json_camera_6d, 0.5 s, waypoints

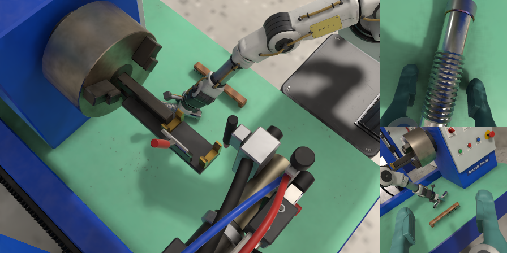R 444 -608 1248, -92 38 -10, -38 -76 53, 72. L -47 -64 1431, -48 22 85, 28 -88 39, 58. Camera 1304, 1 -41 -91
{"right": {"position": [0.444, -0.608, 1.248], "rotation": [-0.124, -0.526, -0.841, -0.378, -0.759, 0.530], "gripper": 0.072}, "left": {"position": [-0.047, -0.064, 1.431], "rotation": [-0.830, -0.425, -0.362, 0.279, -0.877, 0.390], "gripper": 0.058}}

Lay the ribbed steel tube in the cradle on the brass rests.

{"right": {"position": [0.444, -0.608, 1.248], "rotation": [-0.122, -0.526, -0.842, -0.378, -0.759, 0.529], "gripper": 0.072}, "left": {"position": [-0.048, -0.064, 1.433], "rotation": [-0.826, -0.426, -0.370, 0.279, -0.878, 0.389], "gripper": 0.022}}
